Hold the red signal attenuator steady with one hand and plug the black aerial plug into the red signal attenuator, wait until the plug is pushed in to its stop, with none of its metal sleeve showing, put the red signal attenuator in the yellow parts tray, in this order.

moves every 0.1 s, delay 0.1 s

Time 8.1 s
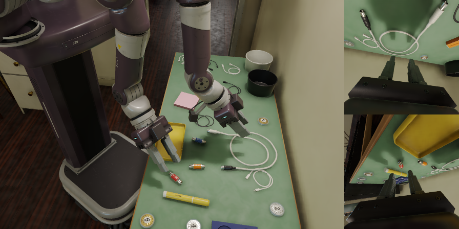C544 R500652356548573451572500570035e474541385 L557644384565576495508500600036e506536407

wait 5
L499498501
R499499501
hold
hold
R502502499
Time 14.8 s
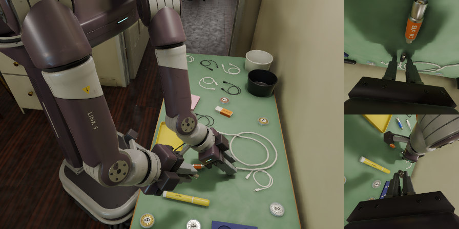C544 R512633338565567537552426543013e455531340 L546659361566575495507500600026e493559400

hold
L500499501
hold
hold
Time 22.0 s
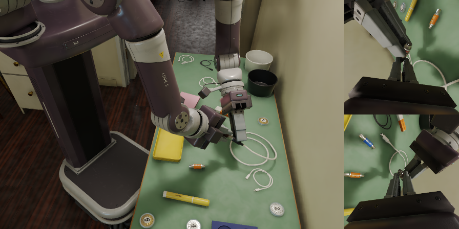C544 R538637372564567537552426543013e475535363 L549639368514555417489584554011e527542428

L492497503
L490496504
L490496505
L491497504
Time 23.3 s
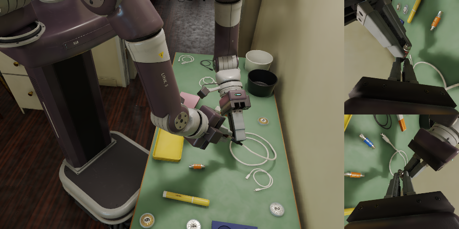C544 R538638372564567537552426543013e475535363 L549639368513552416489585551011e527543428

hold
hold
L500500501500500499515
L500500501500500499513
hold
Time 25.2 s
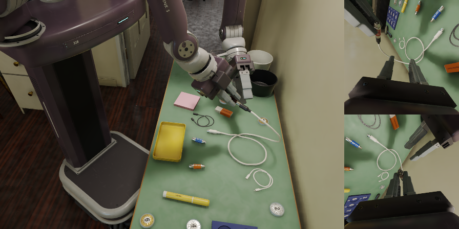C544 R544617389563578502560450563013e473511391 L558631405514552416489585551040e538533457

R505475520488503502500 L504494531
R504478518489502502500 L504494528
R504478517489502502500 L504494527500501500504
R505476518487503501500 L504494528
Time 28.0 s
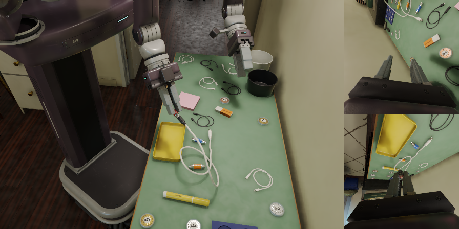C544 R501636386533576444586500550013e479523418 L562626430513552416489585551048e539529479

R486542495502499500500
R491536497
R496525499
R498514499
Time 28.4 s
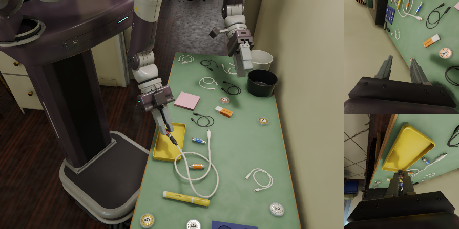C544 R497652384533577445586499551013e482538417 L562626430513552416489585551048e539529479

R499505500
R499501500
hold
hold
hold
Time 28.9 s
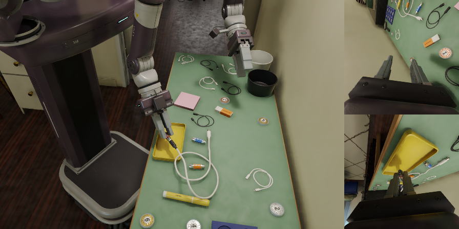C544 R497653384533577446586499551013e483540417 L562626430513552416489585551048e539529479

hold
hold
R500499499
hold
R499499500
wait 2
R499503500499500500500
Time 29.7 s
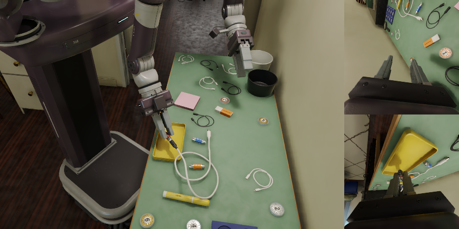C544 R497653384533577446586499551013e483540417 L562626430513552416489585551048e539529479

R499508500497500499500
R499511501497500498500
R499512501497500498500
R499511500
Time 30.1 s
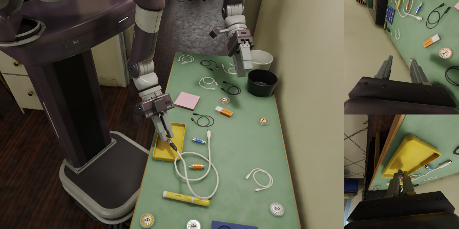C544 R497658384534574442586500551013e482546419 L562626430513552416489585551048e539529479

R499509500
R499505500
hold
hold
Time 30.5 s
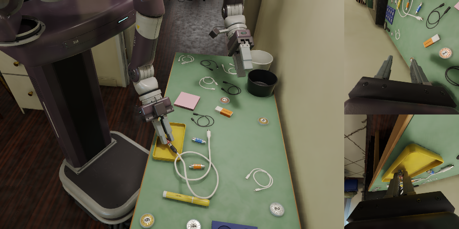C544 R498660384535573442586499551013e482549420 L562626430513552416489585551048e539529479

hold
R499500500500500500514
R499500500500500500512
hold
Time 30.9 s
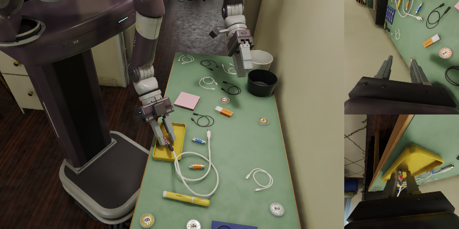C544 R498661384535573442586500551026e482549420 L562626430513552416489585551048e539529479

hold
R498497500
R498491500
R499484500500500500508
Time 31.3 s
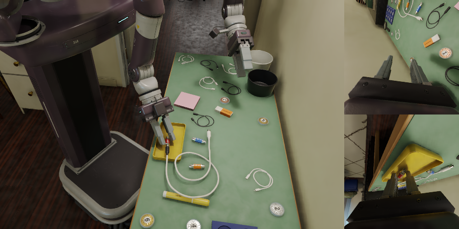C544 R497659384535573442586500551025e482547420 L562626430513552416489585551048e539529479

R501472502
R503463505500500500526
R506457509
R508459510500500500507
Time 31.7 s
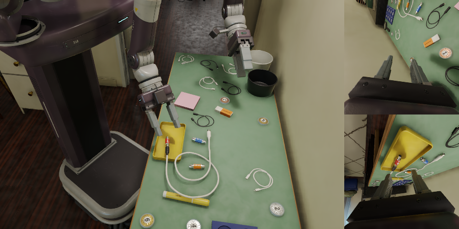C544 R499645386535574442586499551053e480533421 L562626430513552416489585551048e539529479

R506468508
R503480505
R502490503
R500497501
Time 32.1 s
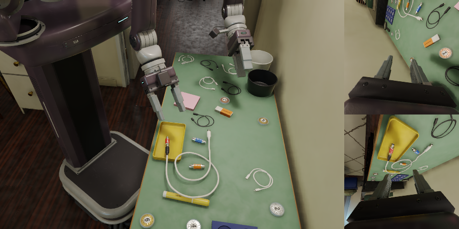C544 R501635389535574442586499551060e478523422 L562626430513552416489585551048e539529479

hold
hold
hold
hold
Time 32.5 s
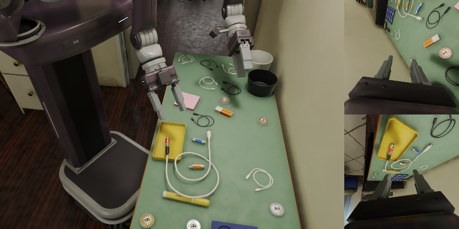C544 R501636389535574442586500551060e478524422 L562626430513552416489585551048e539529479

hold
hold
hold
hold
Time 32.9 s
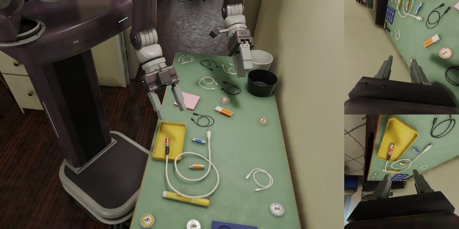C544 R501636389535574442586500551060e478524422 L562626430513552416489585551048e539529479

hold
hold
hold
hold
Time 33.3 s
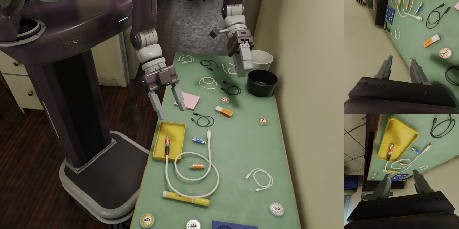C544 R501636389535574442586500551060e478524422 L562626430513552416489585551048e539529479

hold
hold
hold
hold
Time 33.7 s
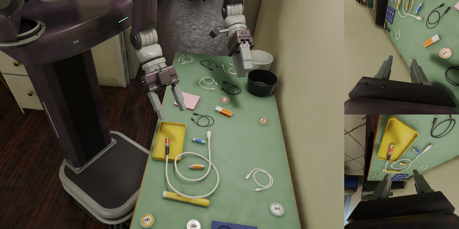C544 R501636389535574442586500551060e478524422 L562626430513552416489585551048e539529479

done
